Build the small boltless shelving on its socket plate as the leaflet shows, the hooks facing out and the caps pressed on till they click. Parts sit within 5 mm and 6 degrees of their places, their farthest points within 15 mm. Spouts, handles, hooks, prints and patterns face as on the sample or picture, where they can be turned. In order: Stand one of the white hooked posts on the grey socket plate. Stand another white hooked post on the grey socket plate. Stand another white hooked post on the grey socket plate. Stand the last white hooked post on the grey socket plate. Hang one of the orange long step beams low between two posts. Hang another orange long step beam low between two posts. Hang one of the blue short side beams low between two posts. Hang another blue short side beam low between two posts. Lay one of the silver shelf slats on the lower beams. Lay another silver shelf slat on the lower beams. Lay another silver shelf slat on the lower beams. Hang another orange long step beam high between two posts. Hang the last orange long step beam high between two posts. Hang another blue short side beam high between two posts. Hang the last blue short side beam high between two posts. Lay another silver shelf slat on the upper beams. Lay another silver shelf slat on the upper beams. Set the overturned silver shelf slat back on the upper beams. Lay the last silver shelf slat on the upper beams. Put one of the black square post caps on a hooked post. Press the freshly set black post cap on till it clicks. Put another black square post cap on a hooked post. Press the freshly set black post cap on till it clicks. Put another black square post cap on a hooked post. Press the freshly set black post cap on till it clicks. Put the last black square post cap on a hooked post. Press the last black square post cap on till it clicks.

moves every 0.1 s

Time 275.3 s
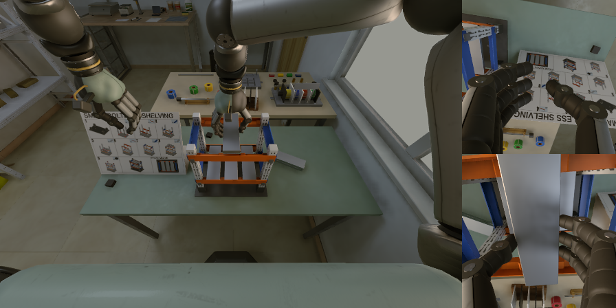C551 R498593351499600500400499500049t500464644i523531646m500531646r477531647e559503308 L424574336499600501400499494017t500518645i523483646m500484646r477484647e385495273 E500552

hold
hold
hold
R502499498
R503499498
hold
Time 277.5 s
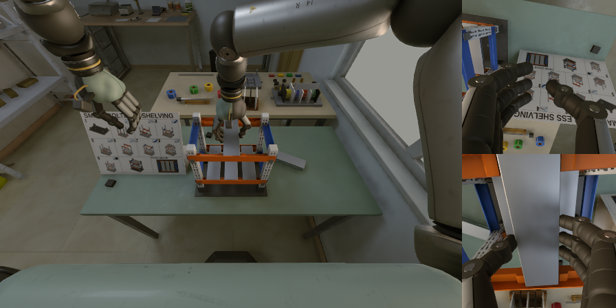C551 R498600350498600499400498499049t500464644i523531646m500531646r477531647e560507310 L424574337499600501400499494017t500518645i523483646m500484646r477484647e385495273 E500552

hold
hold
hold
Rt500518496i500490498m500490498r500489497 L500499499
Rt500506499i500496499m500496499r500496499 L499498499
Rt500499500i500501500m500501500r500501500
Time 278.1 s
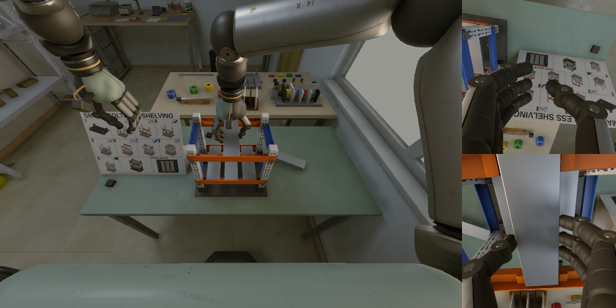C551 R498600350498600499400498499050t500464644i523531646m500531646r477531647e560507310 L424574337499600501400499494017t500518645i523483646m500484646r477484647e385495272 E500552

hold
Ri500501500m500501500r500501500
R502499498t500499500i500501500m500501500r500501500
R502493498t500497500i500503500m500503500r500503500
R501486499t500493500i500509500m500509500r500509500
R501479500t500490500i500512500m500511500r500512500
